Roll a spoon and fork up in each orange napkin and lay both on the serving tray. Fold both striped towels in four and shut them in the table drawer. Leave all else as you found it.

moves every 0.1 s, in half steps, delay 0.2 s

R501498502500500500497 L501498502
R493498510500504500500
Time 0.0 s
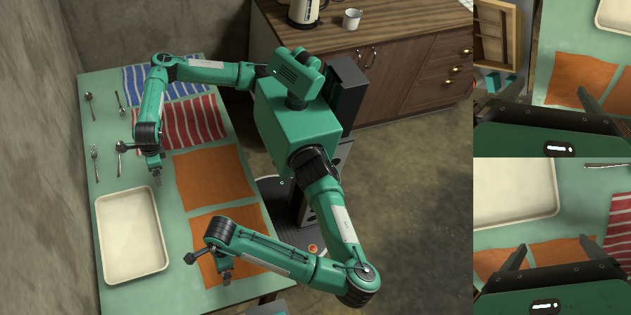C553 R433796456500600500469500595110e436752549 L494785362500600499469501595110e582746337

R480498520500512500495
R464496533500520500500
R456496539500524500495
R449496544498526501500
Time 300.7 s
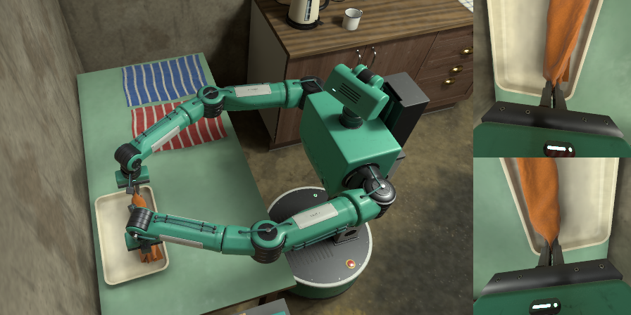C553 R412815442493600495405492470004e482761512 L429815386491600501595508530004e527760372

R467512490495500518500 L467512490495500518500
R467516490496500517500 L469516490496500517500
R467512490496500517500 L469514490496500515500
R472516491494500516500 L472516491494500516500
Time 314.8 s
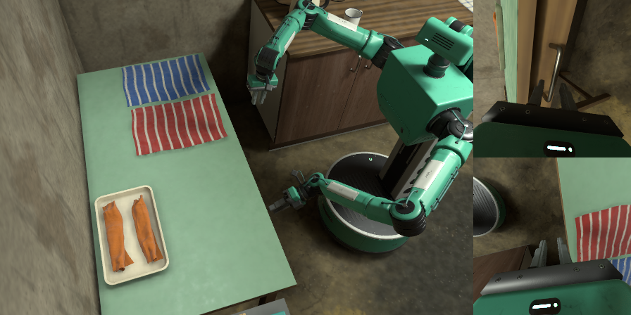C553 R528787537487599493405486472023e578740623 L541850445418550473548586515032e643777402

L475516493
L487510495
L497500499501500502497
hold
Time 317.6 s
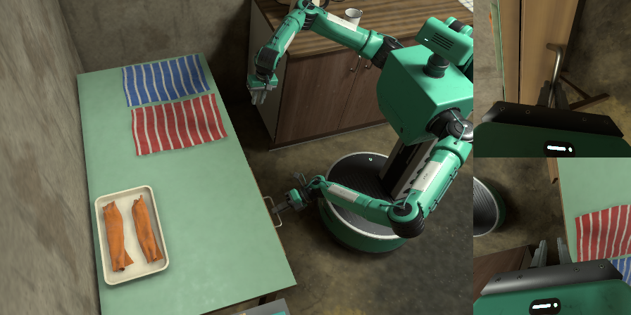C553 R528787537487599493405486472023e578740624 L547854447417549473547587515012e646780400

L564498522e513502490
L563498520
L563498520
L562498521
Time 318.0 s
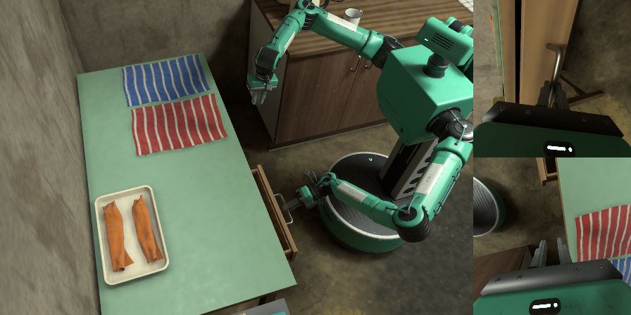C553 R528787537487599493405486472023e578740624 L559854451417549473547587515012e649781398

L559498520
L554498518e508502494
L549498518
L544498516
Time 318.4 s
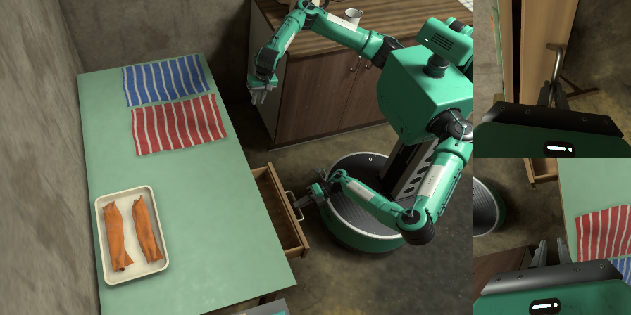C553 R528787537487599493405486472023e578740623 L570854454417549473547587515012e652782396

L540498515
L526498510502500499500
hold
hold
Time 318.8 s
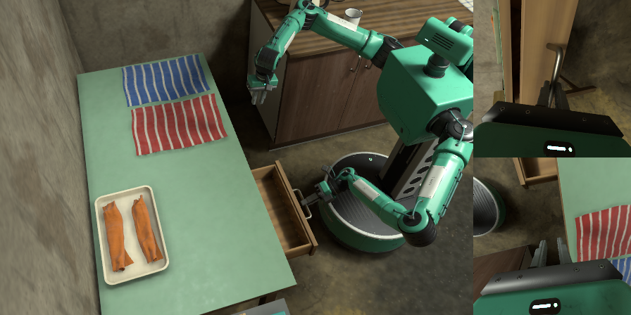C553 R528787537487599493405486472023e578740623 L577854456417549473547587515012e653783395

L518498507
L529496511
L540496515
L542496516
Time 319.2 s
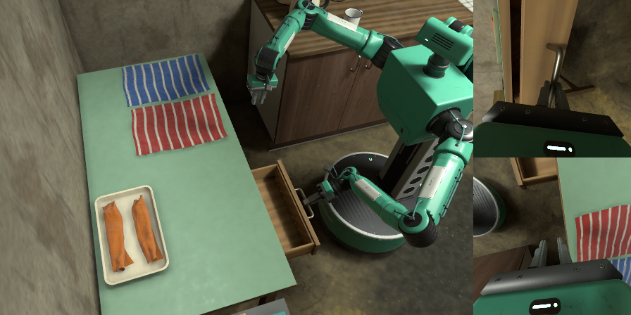C553 R527787537487599493405486472023e578740623 L580854457417549473547587515012e654784395

L542496516e502502499
L537496514e499502503
L525496511e502504499
hold
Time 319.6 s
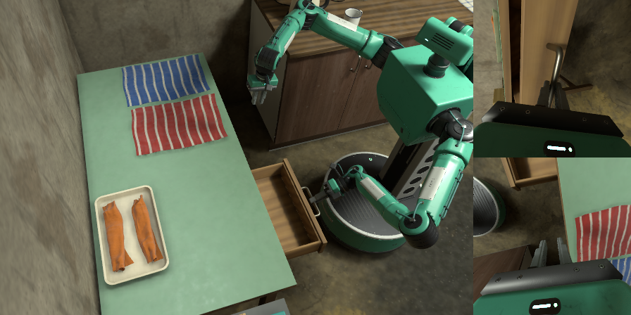C553 R528787537487599493405486472023e578740623 L586854459417549473547587515012e655785395

hold
hold
L515496509
L525496511
L532496512
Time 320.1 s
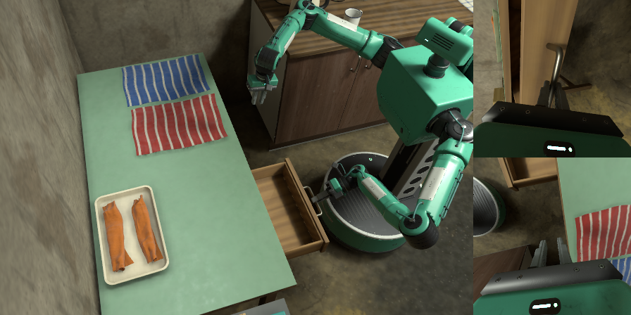C553 R528787537487599493405486472023e578740623 L587854459417549473547587515012e655786394

L534496513
L532496512
L527496512
L519496509
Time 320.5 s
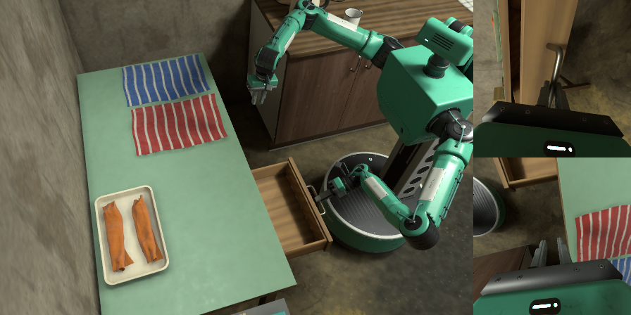C553 R528787537487599493405486472023e578740623 L592854461417549473547587515012e656788394

hold
hold
hold
L515496509
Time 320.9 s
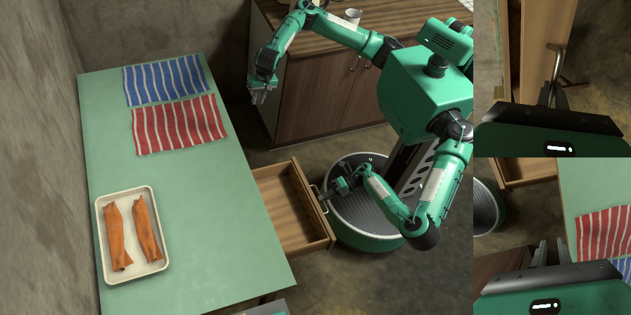C553 R528787537487599493405486472023e578740623 L594854462417549473547587515012e656788394

L523496512e497502503
L530496513e497502503
L530496513502500499500
L530496513
L527496512
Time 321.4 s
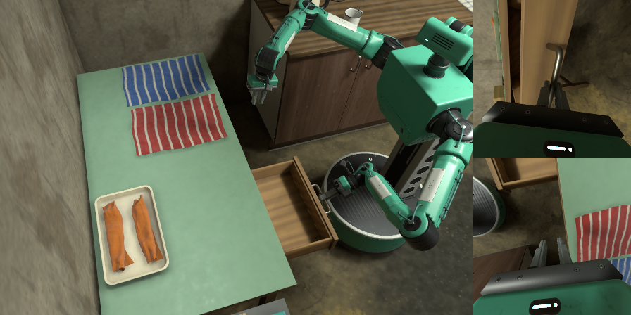C553 R528787537487599493405486472023e578740623 L597854463417549473547587515012e656789395

L520496511
hold
hold
hold
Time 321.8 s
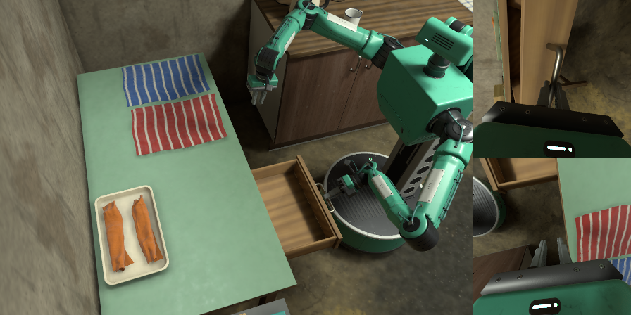C553 R528787537487599493405486472023e578740623 L601854464417549473547587515012e657790395

L512496508
L520496511
L527496512
L530496513
L528496514
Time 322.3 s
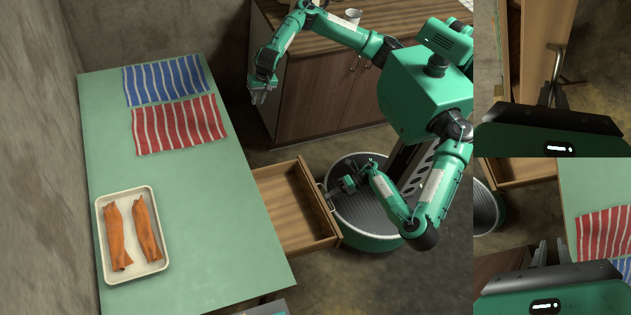C553 R528787537487599493405486472023e578740623 L602854464417550473547587515012e657791395

L525496513
L523496512
hold
hold
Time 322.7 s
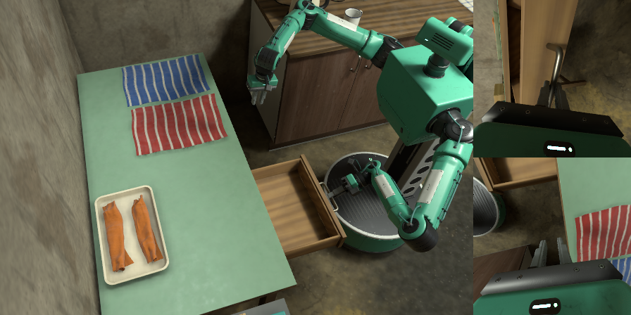C553 R527787537487599493405486472023e578740624 L605854465417549473547587515012e657792395

L510496509e495496502
L502496504502500499507e495490498
L499496503
L499496503502500499511
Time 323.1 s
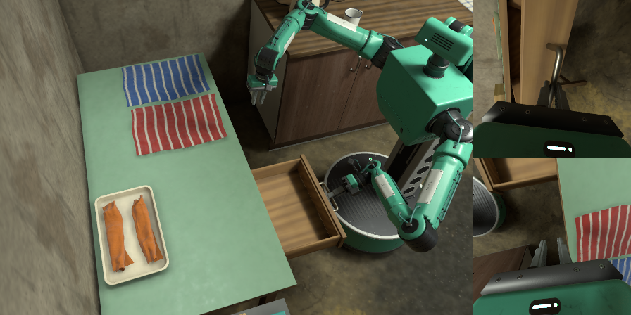C553 R528787537487599493405486472023e578740624 L605854465417549473547587515012e657792395

hold
L500498500500500500509
L502498499500500500500
L503496501
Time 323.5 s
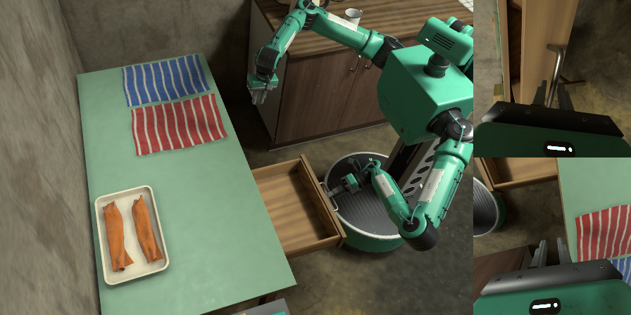C553 R528787537487599493405486472023e578740623 L604854465418550473547587515031e657791395

L511492504
L518486507
L527482508
L530480509e512512497
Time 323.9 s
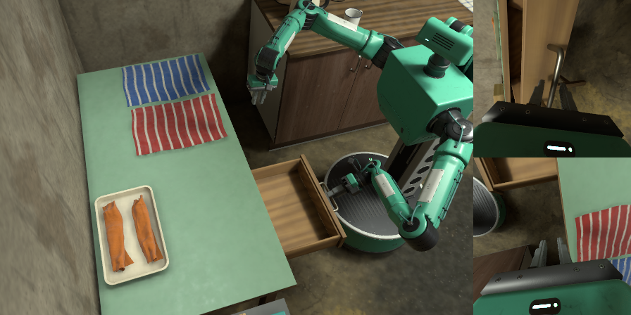C553 R528787537487599493405486472023e578740623 L605853465418550473547587515032e657791395

L528482509e517520495
L523484507e518520496
L515490504
L507496501
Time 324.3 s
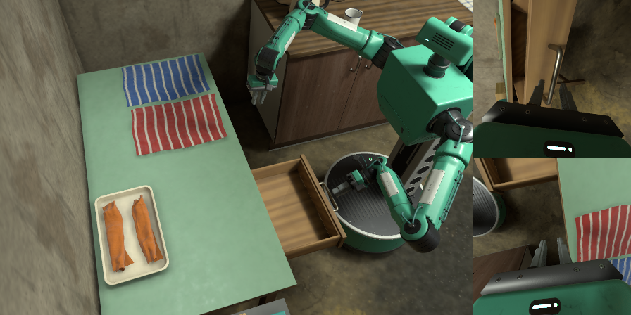C553 R528787537487599493405486472023e578740623 L611849467418550473548587515032e660794394

hold
L501498502
R503498501 L500498504
R507498501500504500500 L496494517502500495500
